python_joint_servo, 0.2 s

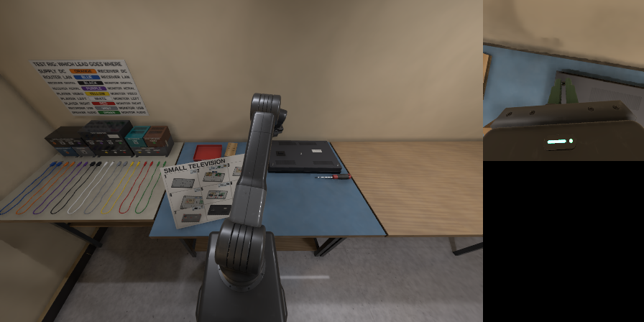R joints 12 70 41 12 51 -33, 807 -194 86, 33 9 -94, 25 -97 0, 8. Torso joints 513. Base. Head 0 45. Camera -85 -1 757, 71 0 -71, 0 -100 0
arm.servo_j([0.217, 1.224, 0.717, 0.205, 0.892, -0.575])
arm.gripper.move(0.008)
torso.move(0.513)
base.move(0.000, 0.000, 0.000)
head.move(0.001, 0.785)

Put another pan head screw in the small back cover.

arm.servo_j([0.218, 1.233, 0.723, 0.209, 0.877, -0.581])
arm.gripper.move(0.000)
